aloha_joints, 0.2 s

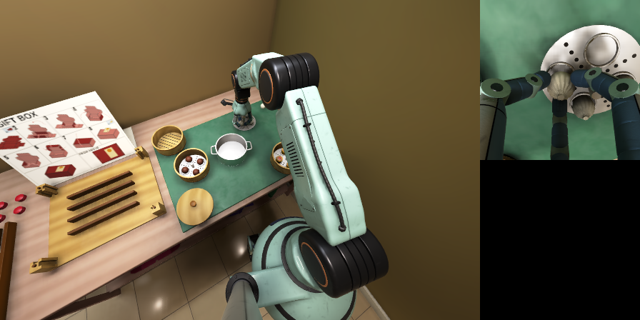R joints -9 55 69 0 52 61, 622 96 46, 0 0 -100, 61 -79 0, 25, tips 0 -20 146, 19 11 146, -18 10 146. Torso joints 321. Base. Camera 33 199 704, 48 -8 -87, -16 -99 0
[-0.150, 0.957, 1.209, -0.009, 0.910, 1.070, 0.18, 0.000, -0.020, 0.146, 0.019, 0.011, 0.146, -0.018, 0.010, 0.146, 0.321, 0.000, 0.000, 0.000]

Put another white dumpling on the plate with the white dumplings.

[-0.149, 0.974, 1.212, -0.008, 0.889, 1.076, 0.07, 0.000, -0.011, 0.143, 0.009, 0.005, 0.141, -0.007, 0.004, 0.141, 0.321, 0.000, 0.000, 0.000]
